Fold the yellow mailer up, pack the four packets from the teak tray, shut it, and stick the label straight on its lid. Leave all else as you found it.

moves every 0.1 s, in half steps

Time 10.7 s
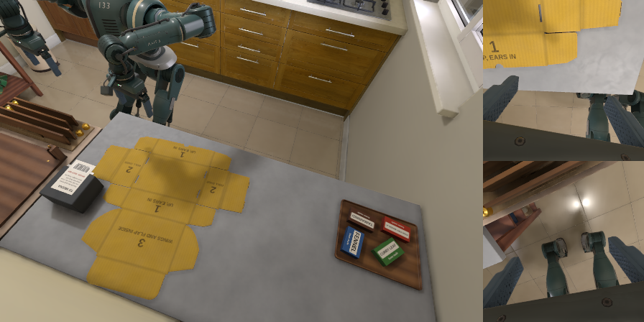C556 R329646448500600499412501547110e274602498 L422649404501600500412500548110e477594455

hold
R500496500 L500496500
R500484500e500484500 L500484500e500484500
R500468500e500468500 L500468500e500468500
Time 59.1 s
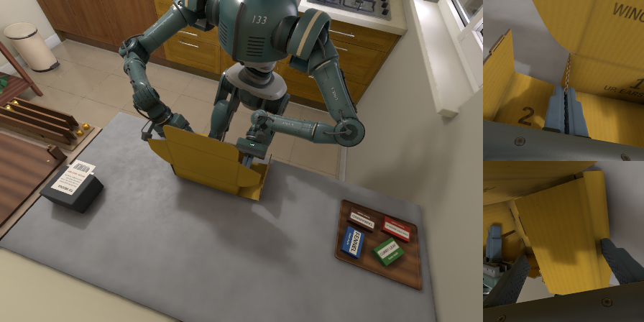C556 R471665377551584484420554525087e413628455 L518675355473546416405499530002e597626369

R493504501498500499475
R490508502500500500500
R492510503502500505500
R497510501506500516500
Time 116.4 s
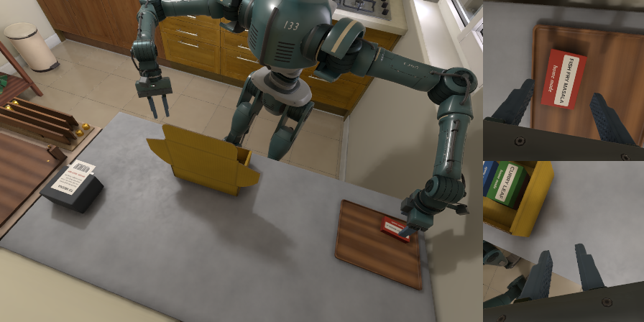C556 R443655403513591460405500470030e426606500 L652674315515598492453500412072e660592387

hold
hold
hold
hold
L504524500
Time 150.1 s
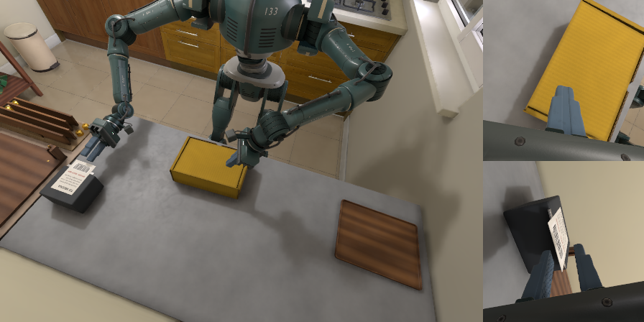C556 R385668360469507405497400493028e399618475 L505654353450587501502500600000e599591385

R493520465487498505500 L500500500
R495506481497500501472
R497500492
R499498497500500500500
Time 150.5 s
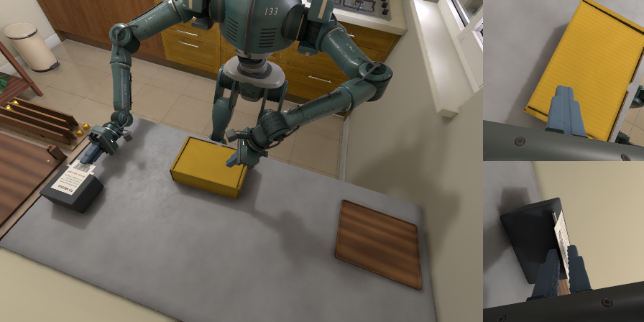C556 R384669356469504405499400496008e402623469 L505654353450587501502500600000e599591385

hold
hold
hold
hold
hold
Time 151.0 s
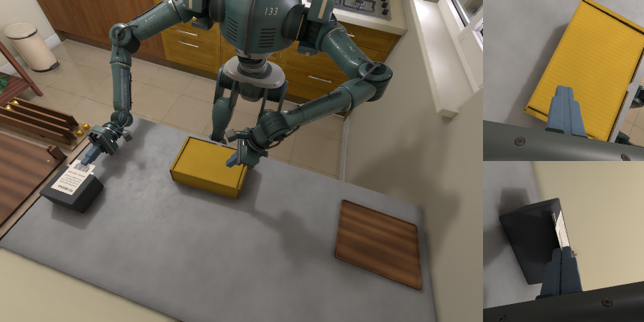C556 R384669356469503405499400497000e402622469 L505654353450587501502500600000e599591385

R500492504504500500500
R502478510507500499500
R510450522512500497500e472452536
R522426529513500495500e467438547
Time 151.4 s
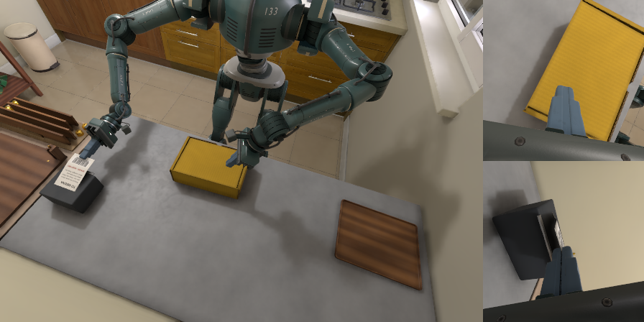C556 R386661360469511406496401490000e399617474 L505654353450587501502500600000e599591385

R550438530510500496500e477450540
R576464526507498499500e488472523
R589480520e496486505
R594488520502498501500
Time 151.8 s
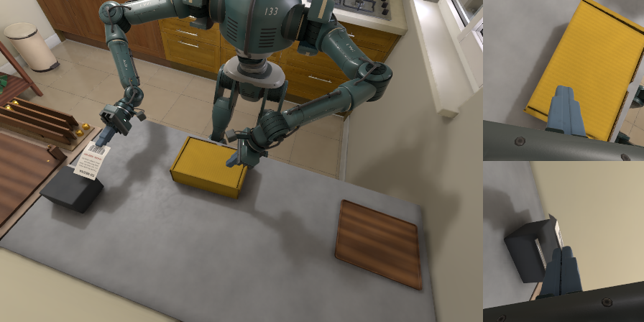C556 R403653365470516406495401485000e395609479 L505654353450587501502500600000e599591385

R596490519503498499500
R595490521503498499500
R595488521
R596488519501498498500
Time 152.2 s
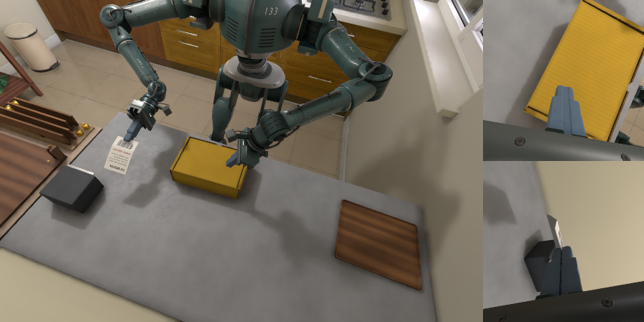C556 R424651370471518406495402483000e396611477 L505654353450587501502500600000e599591385

R594490518503498499500e510508465
R594490520503498499500
R596488519
R598490520503498499500
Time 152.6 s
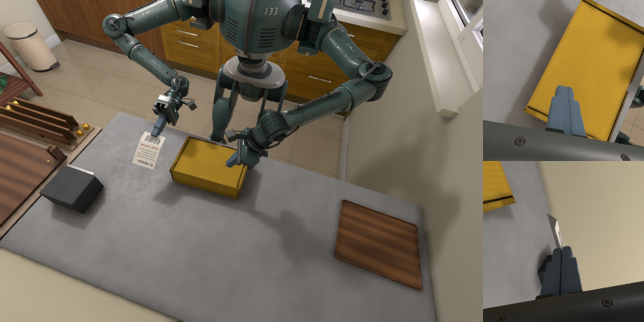C556 R446649375473519406494402481000e400614468 L505654353450587501502500600000e599591385

R594490518e532524444
R594494514502498501500e540524437
R597498502503498499500e553532431
R597504491e563534429
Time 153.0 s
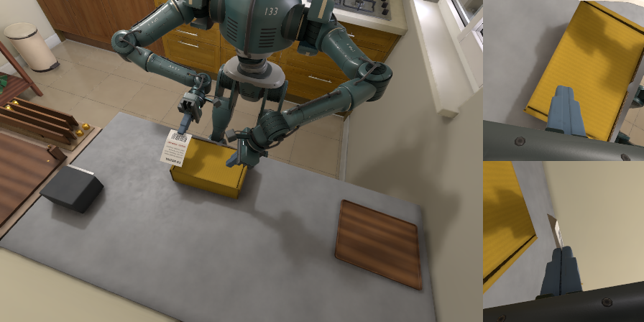C556 R464648377474521406494402479000e409621454 L505654353450587501502500600000e599591385

R596506484504500500500e571532430
R597508482504500500500e577530435
R597510482505500498500e581528441
R588508483e577522452
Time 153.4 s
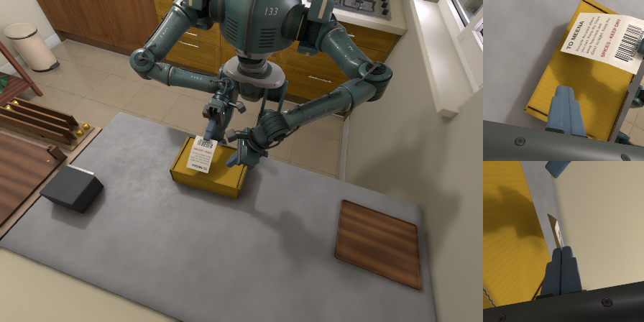C556 R488649373474525407493403476000e427627439 L505654353450587501502500600000e599591385

R554504490
hold
hold
hold
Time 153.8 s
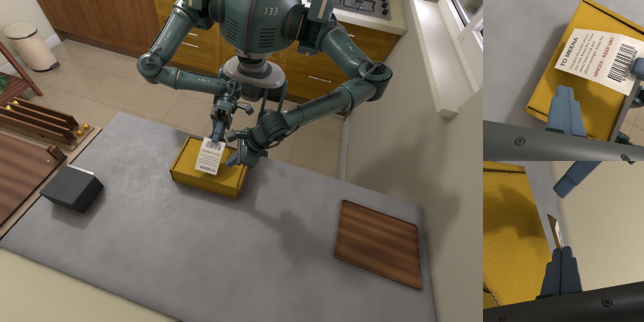C556 R493650373474525407493403476000e433629436 L505654353450587501502500600000e599591385

R501524509507498499500 L473514506
R503548519512498498500 L447530512
R500554520 L435536516
R502546516503500499500 L439536515500498500500
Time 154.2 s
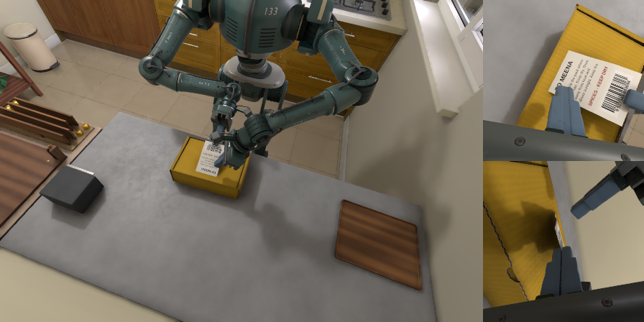C556 R493658376475530408492405471000e433633438 L495659355450587501502500600000e590594383

R503536512 L447542512
R503528508 L456548512
R501516503 L473540506
L493528501
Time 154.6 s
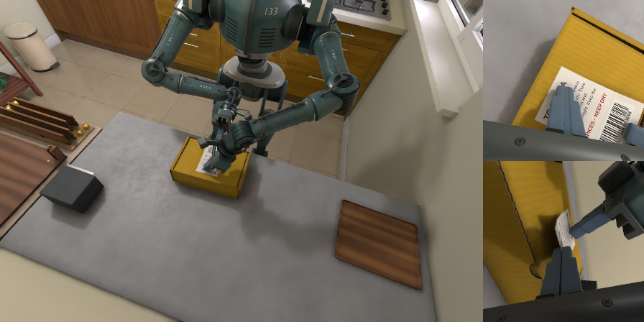C556 R493664377475531408492405470000e434636440 L486668358450587501501500600000e581599382

L503514499
R502500501 L503512499
hold
hold
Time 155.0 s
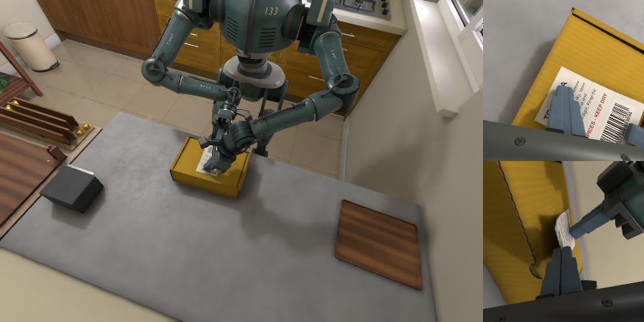C556 R493664377475531408492405470000e434636440 L486668358450586500501500600000e581600382

R502498501500500500515
R501496503 L503510499
R503494508
R505492515e500494496
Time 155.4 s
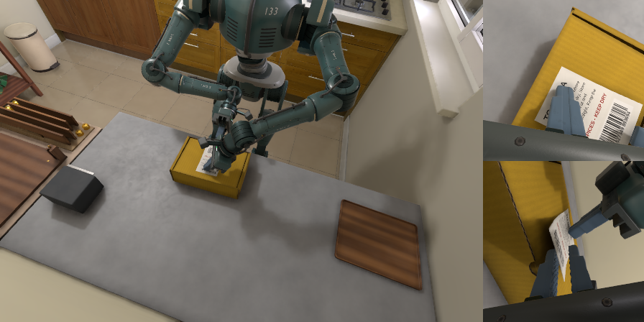C556 R494663379475531408492405470015e434636440 L486668358450586500501500600000e581600382

R507490525
R510488537 L503506499
R506480553 L503494503
R496468561500500500540 L504478510
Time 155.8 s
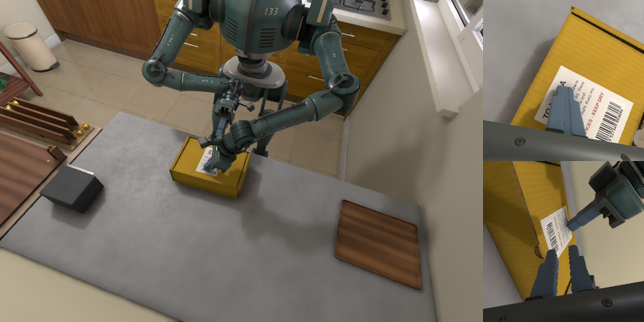C556 R495660386475531408492405470015e434637440 L486668358450587501501500600000e581599382

R468462554500500500540 L510480533e520472500
R447466538500500500540 L515496552
R460478518500500500532 L511516541
L506528518
